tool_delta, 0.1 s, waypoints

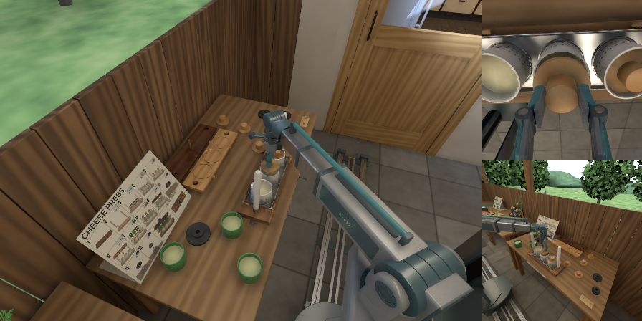R 122 868 812, 0 100 0, 36 0 93, 38. Base. Camera 1030, -1 73 68, 100 1 0

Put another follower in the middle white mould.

R499500516500500499491 B500500500
